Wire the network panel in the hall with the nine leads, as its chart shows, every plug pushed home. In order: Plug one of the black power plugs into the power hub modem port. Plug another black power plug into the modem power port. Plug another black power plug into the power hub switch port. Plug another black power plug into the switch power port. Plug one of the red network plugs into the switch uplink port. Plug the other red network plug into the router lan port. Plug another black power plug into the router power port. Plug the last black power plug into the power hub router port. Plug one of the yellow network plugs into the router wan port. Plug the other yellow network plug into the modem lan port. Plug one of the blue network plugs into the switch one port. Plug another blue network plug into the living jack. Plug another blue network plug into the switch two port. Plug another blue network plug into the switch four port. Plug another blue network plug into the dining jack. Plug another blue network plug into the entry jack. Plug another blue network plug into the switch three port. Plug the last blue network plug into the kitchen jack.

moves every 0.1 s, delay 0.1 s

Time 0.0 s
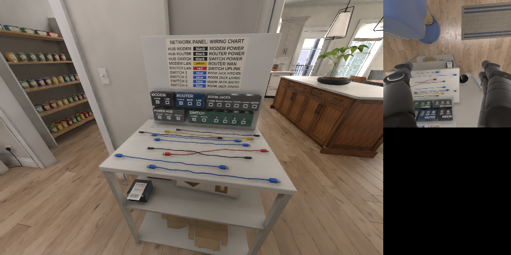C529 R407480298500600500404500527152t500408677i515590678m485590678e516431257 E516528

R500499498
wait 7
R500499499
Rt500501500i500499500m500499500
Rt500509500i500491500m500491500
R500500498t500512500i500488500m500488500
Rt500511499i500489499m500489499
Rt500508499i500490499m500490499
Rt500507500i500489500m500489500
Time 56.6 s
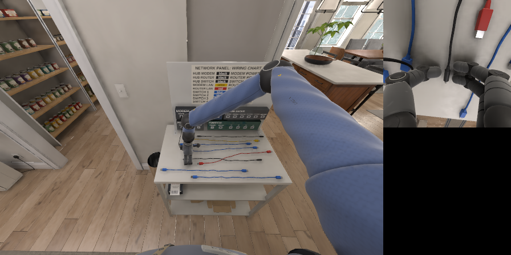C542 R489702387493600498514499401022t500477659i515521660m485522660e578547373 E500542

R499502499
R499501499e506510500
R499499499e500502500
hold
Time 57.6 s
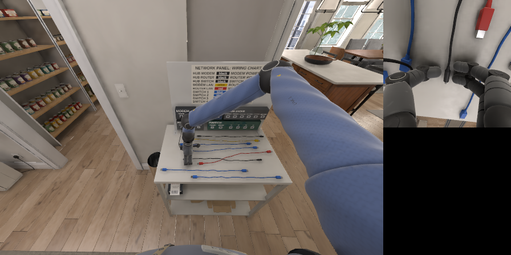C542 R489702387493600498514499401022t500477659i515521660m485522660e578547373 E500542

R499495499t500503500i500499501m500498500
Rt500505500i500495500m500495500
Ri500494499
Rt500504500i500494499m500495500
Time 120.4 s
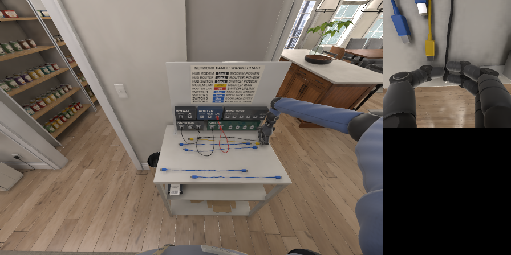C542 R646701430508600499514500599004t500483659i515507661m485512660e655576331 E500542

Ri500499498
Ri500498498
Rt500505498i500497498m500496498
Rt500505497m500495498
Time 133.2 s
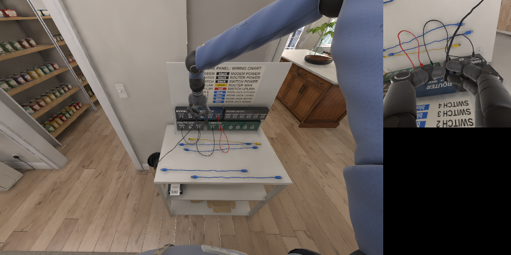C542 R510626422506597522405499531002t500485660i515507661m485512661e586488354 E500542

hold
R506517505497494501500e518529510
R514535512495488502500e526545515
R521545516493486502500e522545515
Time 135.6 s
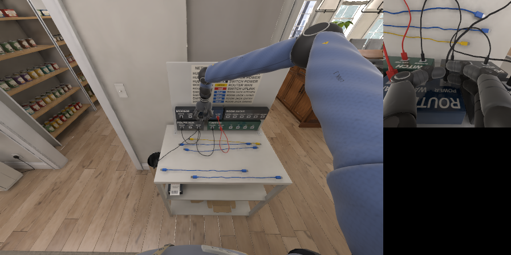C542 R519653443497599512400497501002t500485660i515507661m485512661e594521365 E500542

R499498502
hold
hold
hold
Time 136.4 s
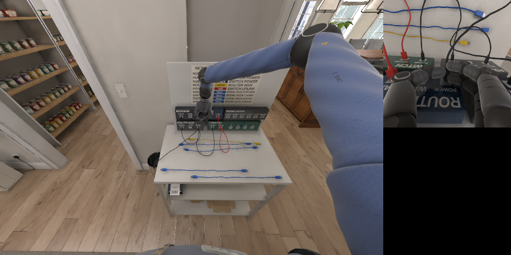C542 R519653444497599512400497501002t500485660i515507661m485512661e593521366 E500542

R499498507
R499497508
R499498507
R499497506501500500500
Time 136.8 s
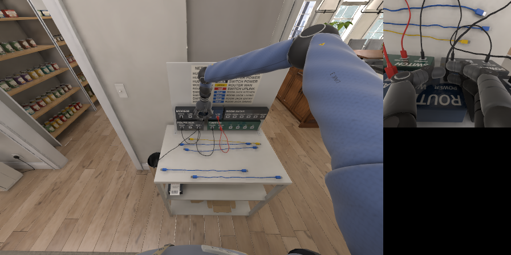C542 R519653446498599512400497501002t500485659i515507661m485512661e592522366 E500542

R499498507502500500500
R499498508
hold
hold
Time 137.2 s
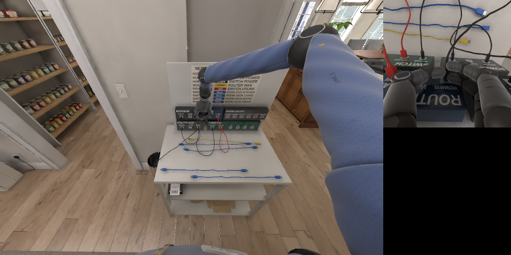C542 R519653447498599512400497501002t500485660i515507661m485512661e592522367 E500542

hold
hold
hold
hold
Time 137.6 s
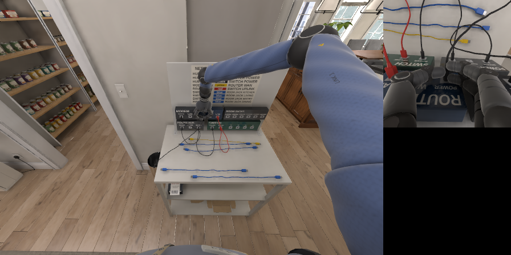C542 R519653447498599512400497501002t500485660i515507661m485512661e592522367 E500542

R499498502
R500498498t500522485i500483489
R500498497t500516489i500490492m500487491e501497499
Rt500504496i500502497m500498496
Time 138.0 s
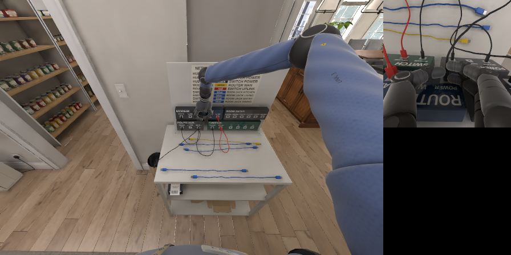C542 R519653445497599513400497501002t500485660i515507661m485512661e593521365 E500542

R499497497t500495499i500511499m500506499
Rt500493500i500512500m500508500
Rt500492501i500510501m500508500
Rt500497500i500504500m500504500
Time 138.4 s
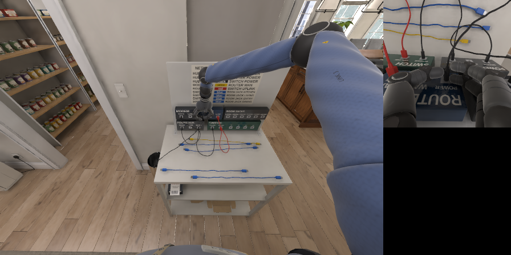C542 R519653445497599513400497501017t500479659i515519660m485519660e593520365 E500542

Ri500501500m500501500
R498498498t500501500m500499500
R499493496
R499487491t500496500i500504500m500504500
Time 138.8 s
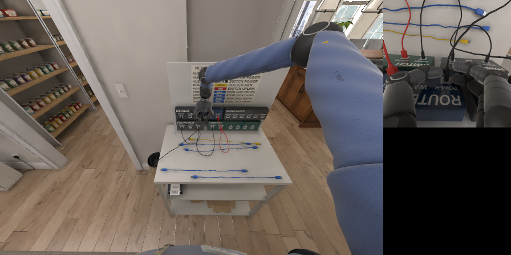C542 R519652444497599513400497501018t500479658i515520660m485520660e593520365 E500542

R497486482500502500500t500489501i500511500m500511500
R495491475500504500500
R491501474499509499500t500493500
R487510477498515499500
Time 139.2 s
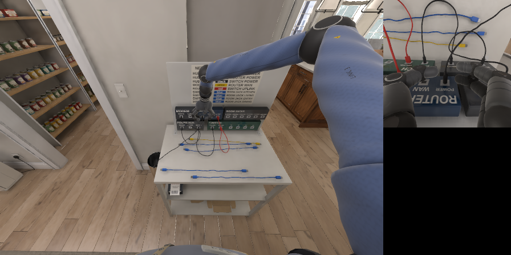C542 R518648437498599514400497505037t500469659i515529660m485529660e597517363 E500542

R484517480498518500500e490515507
R484519482499518500500
R484518482499517500500
R485518481498517500500
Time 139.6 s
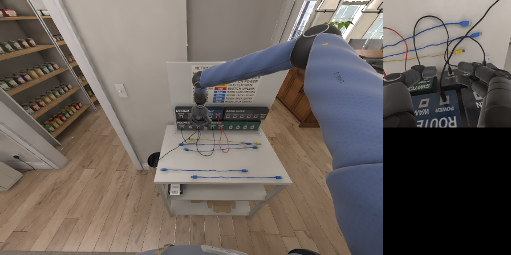C542 R511657428502599511406498534040t500468659i515530660m485530660e593524366 E500542

R485519481498518500500
R485519482499518500500
R484519482499517500500e489518506
R484519482499517500500
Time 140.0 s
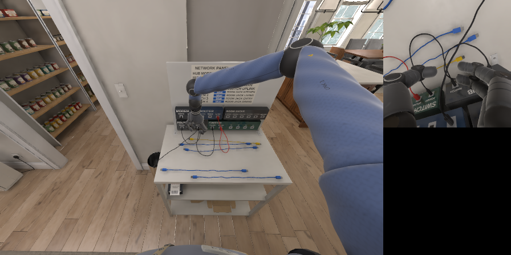C542 R506665421504600508417498555040t500468659i515530660m485530660e589530368 E500542

R484518482499517500500
R485519482499518501500
R487521486499518501500
R489523490499516501500
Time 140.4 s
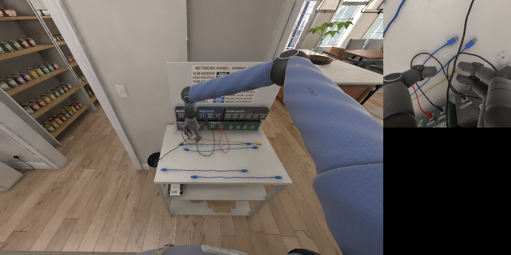C542 R499675413505600505437499578040t500468659i515530660m485530660e584541371 E500542

R492523496499512501500e492522503
R495519501500508500500
R497510502
hold
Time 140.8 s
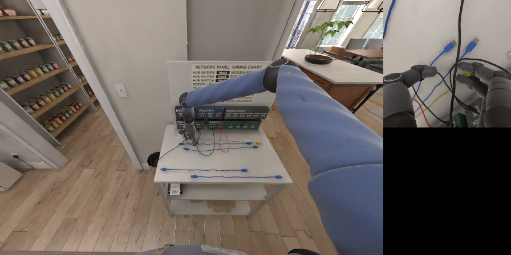C542 R497682413505600503448500585040t500468659i515530660m485530660e581547372 E500542

hold
hold
hold
hold
R491502495t500507500i500495500m500495500
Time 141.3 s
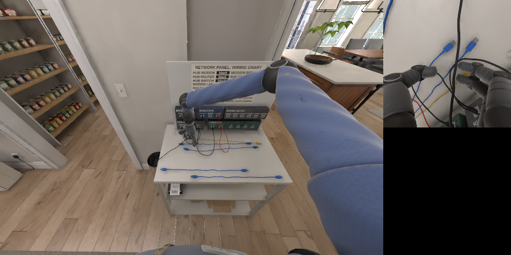C542 R497682413505600504448499585040t500468659i515530660m485530660e581547372 E500542

R482505490
R477507487499500500500i500495500m500495500
R475507487t500503500i500495500m500495500
R475508487i500495500m500495500e480509503
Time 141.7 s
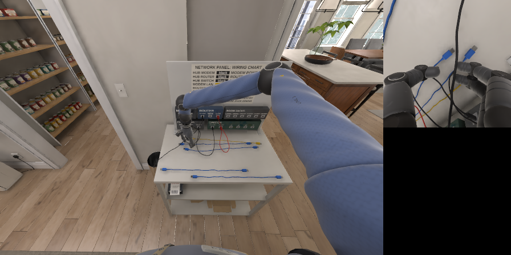C542 R490685409505600503448500585029t500474659i515525660m485525660e575551373 E500542

R475508487t500502500i500495500m500495500e480508503
R475509487t500503500i500495500m500495500e480511503
R476510488t500503500i500495500m500495500e480513502
R476510488t500504500i500495500m500495500e480513502
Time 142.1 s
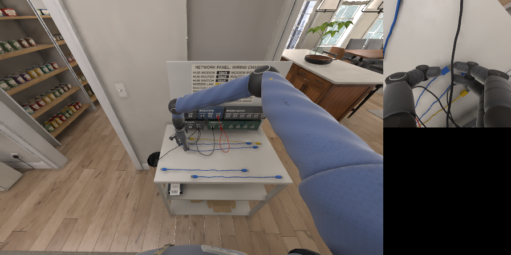C542 R479689404505600502448500585020t500477659i515519660m485519660e566554374 E500542

R476511487t500504500i500495500m500495500e480514501
R476510487t500504500i500495500m500495500e479512500
R476510486t500504499i500495500m500495500e479512500
R476508486t500504499i500495500m500495500e481509499
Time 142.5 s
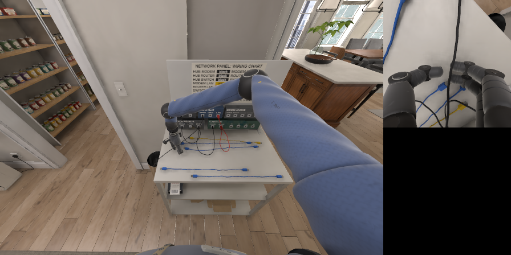C542 R469694399505600502448500585010t500481659i515514660m485514660e557559374 E500542

R479510482500499501500t500504500i500495500m500495500
R490504480500498501500t500504500i500495500m500495500
R503503476500498500500t500504500
R514501477500498500500t500505500
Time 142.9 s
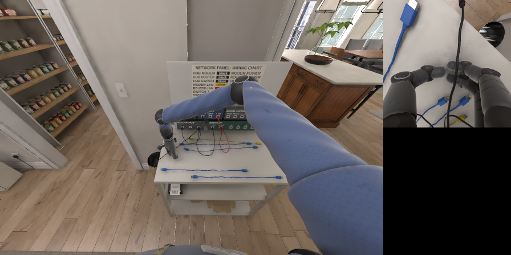C542 R464698392504600502446500584000t500486659i515508660m485508660e555562374 E500542

R520500480500498500500t500505500i500497500m500497500
R523499483500498500500t500505500i500496500m500496500e520497500
R524499485500498500500t500504500
R524499487500498500500t500505500
